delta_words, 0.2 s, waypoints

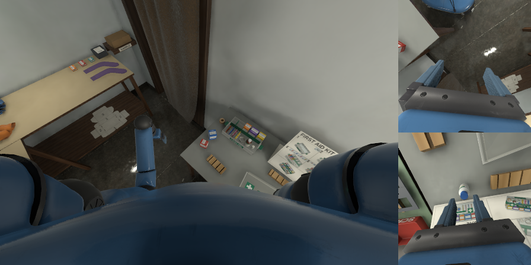R 657 824 27, 0 100 0, -73 0 69, 40. L -260 742 333, -1 100 4, -100 -1 -3, 94. Base. Camera 938, 0 88 47, 100 0 0

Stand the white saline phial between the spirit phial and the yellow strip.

R right 1 down 2 near 1 tipaway 0 L left 1 B500500500
